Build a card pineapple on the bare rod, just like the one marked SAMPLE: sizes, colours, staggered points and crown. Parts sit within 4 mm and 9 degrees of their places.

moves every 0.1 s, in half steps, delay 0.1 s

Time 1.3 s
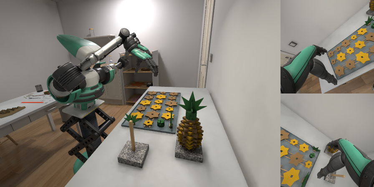C521 R504537425499600500594501466096t515488623i521606624m504606625r487607622l472604602e424526381 L504530536501600499406501533096t515512623i521394624m504394625r487393622l472396602e449539598

hold
R497492501 L497492501
R497474501e496480505 L496476500e505486498
R495454502499500497500e492462507 L496458500499500497500e511476494
R495442502e490450511 L496446500e518466491
R497448501500500500500e492452512 L497446501500500500500e519468489
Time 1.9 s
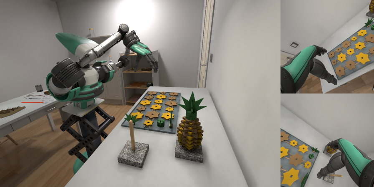C521 R503530426500600500594500466096t515488623i521606624m504606625r487607622l472604602e423519382 L503523536502600499406502533096t515512623i521394624m504394625r487393622l472396602e452535597

R501456498e493456510 L500454500e517470488
R505470498e493462506 L505468498e513476491
R505486498e493472501 L506486496e510488493
R504498500 Le506496496
L500504500
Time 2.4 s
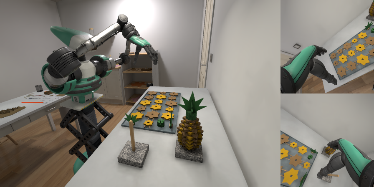C521 R504523426500600500594500466096t515488623i521606624m504606625r487607622l472604602e421511384 L504516535501600499406501533096t515512623i521394624m504394625r487393622l472396602e454530595

L502500501
R501496498500500500500
hold
B500499499
R497498501 B500492494
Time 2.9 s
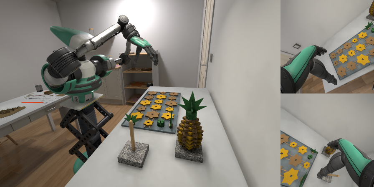C521 R504523425499600500594501466096t515488623i521606624m504606625r487607622l472604602e422511384 L504516536501600499406501533096t515512623i521394624m504394625r487393622l472396602e455530595

B501479485
B502464474
L495496482502500501500 B502452465
B502443459
L495496491 B502439456
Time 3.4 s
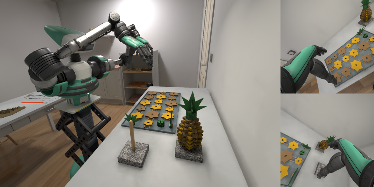C521 R492523397499600500591501458096t515488623i521606624m504606625r487607622l472604602e406511363 L502517506500600499409501542096t515512623i521394624m504394625r487393622l472396602e458530570

B502439456
B502443459
B502451464
B502462472
B501477483
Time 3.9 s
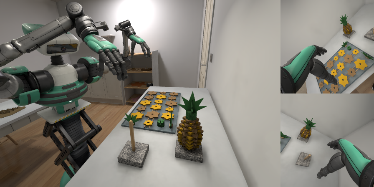C521 R469523357500600501584501446096t515488623i521606624m504606625r487607622l472604602e380511336 L494516465500600500415501553096t515512623i521394624m504394625r487393622l472396602e460530535

hold
hold
hold
hold
hold
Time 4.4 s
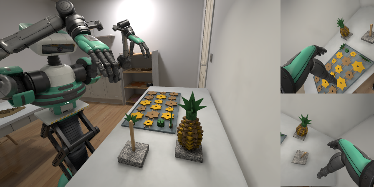C521 R468523356499600500584500445096t515488623i521606624m504606625r487607622l472604602e378511334 L494517463500600499416501554096t515512623i521394624m504394625r487393622l472396602e460530532

hold
hold
hold
hold
Li499500500m500504500
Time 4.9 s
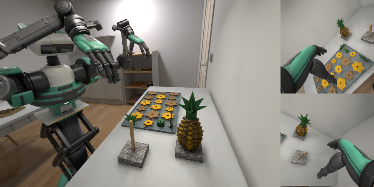C521 R468523356500600500584500445096t515488623i521606624m504606625r487607622l472604602e378511334 L494516463500600499416501554096t515512623i521394624m504394625r487393622l472396602e460530532

Li498500500m500524497r500516501l500505502
Li496500500m501551480r500543492l502529507
Li495500500m502556456r502563465l506558492
Lm502536456r503549448l507559464
Lm501513472r502524457l505535455
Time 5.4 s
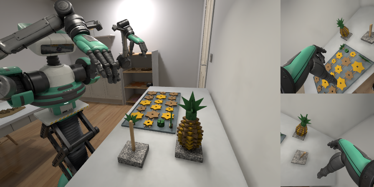C521 R468523355500600500584500445096t515488623i521606624m504606625r487607622l472604602e378511334 L494516462500600499416501554072t515512623i516395624m506454587r489456591l477453596e460530532

Lm501503491r501504479l501509468
Lm500501495l500500488
L500500500t500499500i500502500r500499495l501499494
R495490491 L509514500497498501500t500493501i500507501
R487480481 L522530499495496502500t500488501i500512500l500499497
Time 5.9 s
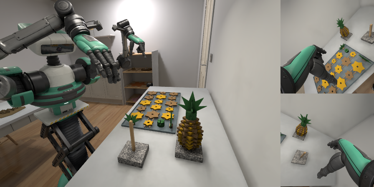C521 R468523355500600500584501445096t515488623i521606624m504606625r487607622l472604602e378511334 L494517462500600499416501554066t515510623i515401626m506456575r490460567l479461561e459530532

R476466462 L539556501491494505500t500485501i500508499l500500499
R463458447 L553576500489494506500t500487500
R454458432 L563590498486492507500t500489500i500506499
R449464421 L567594498484490506500
R445476415 L569596499484488506500t500497500i500503500
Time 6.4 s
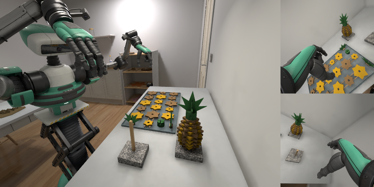C521 R459514341500600500584500445096t515488623i521606624m504606625r487607622l472604602e370510330 L507535462496599489413502549041t515491624i515414625m506457575r490460566l479461560e452533540

R444484412 L571598500484488506500t500488499i500511500m500500498r500500499l500500499
R446488417 L571598500484490506500t500498500i500504500m500500499r500501500l500501500
R451490422 L571598500484490506500t500491500i500511500m500500498r500500499l500500498
R462492440 L571598500484490506500t500505500i500496500m500500501r500500501l501500500
R472494456 L570600497484488506500
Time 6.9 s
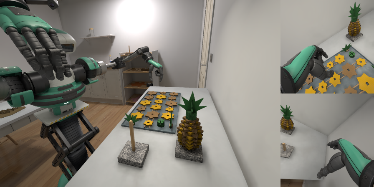C521 R446511321500600500584500445096t515488623i521606624m504606625r487607622l472604602e358513325 L525560461491597476409502541029t515484624i515423625m506456573r490460565l479461559e450535542

R484496477 L570600497484488506500t500506500l500500501
L570600497484490506500
L564602499487490505500
L554608499487492505500
L538608498490494502500
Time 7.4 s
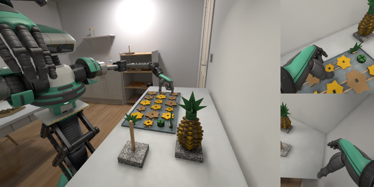C521 R444510319500600500584500445096t515488623i521606624m504606625r487607622l472604602e357513325 L541585461488592464406501533038t515490624i515417625m506456574r490460566l478461560e455542537

L525608498493494501500e516524481
L513588500
L506564501
L500536500
L500514500
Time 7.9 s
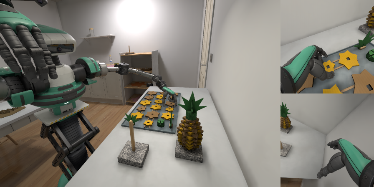C521 R444510319500600500584500445096t515488623i521606624m504606625r487607622l472604602e357513325 L545604461489591461405502531038t515490624i515417625m506456574r490460566l478461560e458547533

hold
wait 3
L499498497
R498498499
hold
hold
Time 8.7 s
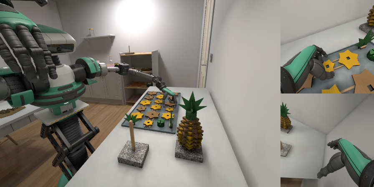C521 R444510318500600500584500445096t515488623i521606624m504606625r487607622l472604602e357513325 L544605460489591461405502531038t515490624i515417625m506456574r490460566l478461560e458547533

hold
R500500500 L503510508
L506522516502500501500
L505530513
L502528505t500496500i500503500
L499518502t500494500i500505500
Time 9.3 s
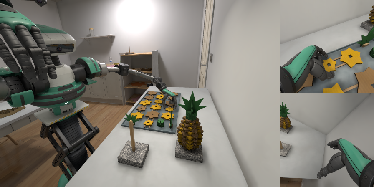C521 R444510318500600500584500445096t515488623i521606624m504606625r487607622l472604602e357513325 L545609462488591461405501531038t515490624i515417625m506456574r490460566l478461560e458548533

L499508502i500505500
Lt500496500i500505500
L500500500t500497500i500505500
Lt500497500
Lt500500501i500501500
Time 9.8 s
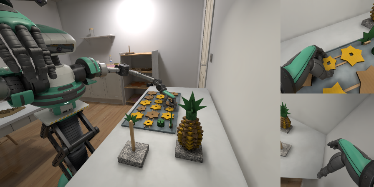C521 R444510318500600500584500445096t515488623i521606624m504606625r487607622l472604602e357513325 L545611462489592461405501531029t515484625i515424625m506456574r490460566l478461560e458548533

Lt500495500i500504500m500500499r500500499l501500499
Lt501491499i501508499m500500497r500500497l501500497
L500498500t501488498i501511498
L500494500m500500497r500500497
L497480496t501488498i501512498m500500497r500500497l501500497
L493464488m500500497
L477458465m500500497r500500497
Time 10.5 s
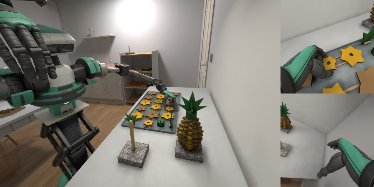C521 R444510318500600500584500445096t515488623i521606624m504606625r487607622l472604602e357513325 L545608462489591461405501531026t515482624i515425625m506456570r490460562l479461556e458547533

L459458441t500488498m500500497r500500497l500500498
L446458422
L441456413500502500500i501512498m500500497r500499497l500499498
L439454409
L439454409m500500497
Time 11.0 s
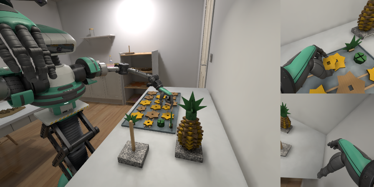C521 R444510318500600500584500445096t515488623i521606624m504606625r487607622l472604602e357513325 L534598445489592461405502531026t515482624i515425625m506456565r490460558l479460553e459546533

L440454408m500499498r499499499l500499499
L440454408e525504465
L440454408e528504460
L439454409t501488498r500498499l500499499e531504453
L437456409
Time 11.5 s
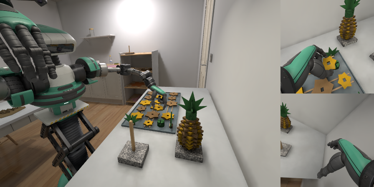C521 R444510318500600500584500445096t515488623i521606624m504606625r487607622l472604602e357513325 L519586422489591461405501531026t515482624i515425625m506455563r490459557l478459551e465547524

L439454409
L440452408
L440454408
L439454409501500498500
L440454410e525492410
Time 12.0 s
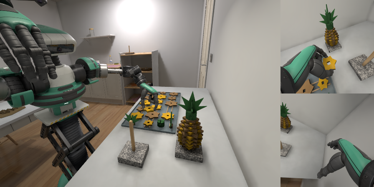C521 R444510318500600500584500445096t515488623i521606624m504606625r487607622l472604602e357513325 L504575399488591461405501531026t515482624i515425625m506455563r490457556l478458551e473550506

L441456413e520486410
L446460417
L455470435
L470476455
L484488477
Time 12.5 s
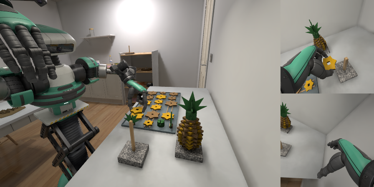C521 R444511318500600500584500445096t515488623i521606624m504606625r487607622l472604602e357513325 L491566379489591461405501531026t515482624i515425625m506455563r490457556l478458551e476547487

L494494493
hold
hold
hold
L496500485
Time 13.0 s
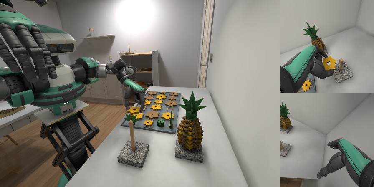C521 R444510318500600500584500445096t515488623i521606624m504606625r487607622l472604602e357513325 L490565378489591461405501531026t515482624i515425625m506455563r490457556l478458551e476547486

L490500469500498500500
L485502451
L483502446500496500500
L485502451
L489502466
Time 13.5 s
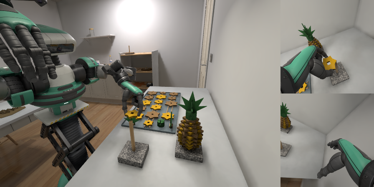C521 R444510318500600500584500445096t515488623i521606624m504606625r487607622l472604602e357513325 L488565368489591461405501530026t515482624i515425625m506455563r490457556l478458551e475547475

L495508482e499494484
L498514495
L500518500
L499524502
L499534502
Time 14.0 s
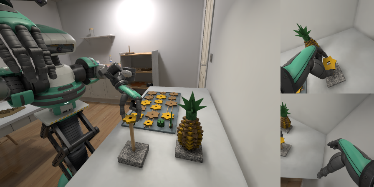C521 R444510318500600500584500445096t515488623i521606624m504606625r487607622l472604602e357513325 L487568364489591461404501529026t515482624i515425625m506455563r490457556l478458551e475547473

L499548502
L500568500
L500584500
L500596500e491538509
L500598500e492536507
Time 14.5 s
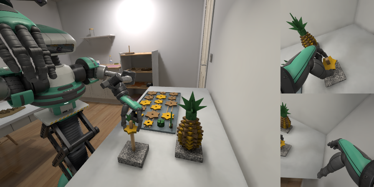C521 R444510318500600500584500445096t515488623i521606624m504606625r487607622l472604602e357513325 L487584365489591461404501530026t515482624i515425625m506455563r490457556l478458551e473555475

L499592502e490534507
L497580501e491532505
L500556500
L498540499t501491499i501509499
L500520500t500497500i500503500
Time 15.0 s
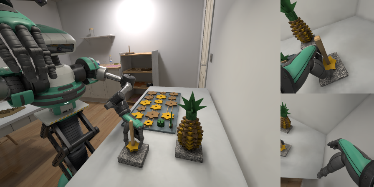C521 R444510318500600500584500445096t515488623i521606624m504606625r487607622l472604602e357513325 L487604365489591461404501529026t515482624i515425625m506455563r490457556l478458551e471562476

L500508500t500501500i500499500
Lt500501500i500499500
Lt500502500i500498500
Lt500503500i500498500
Lt500508500i500495500m500500502r500501501l500501501
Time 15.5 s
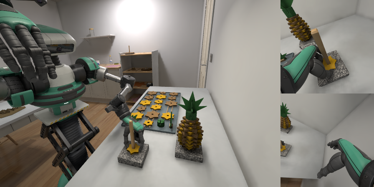C521 R444510318500600500584500445096t515488623i521606624m504606625r487607622l472604602e357513325 L487605365489591461404501529028t515482624i515422625m506455563r490457556l478458551e471562476

Lt500509500i500495500m500501506r500503503
Lt499510500m500500506r500502506l501502505
Lt499509500m500500506l501501504
L497494501t498511500i500497500m500500506
L498482504t498516499i500492500r500500502l501502503
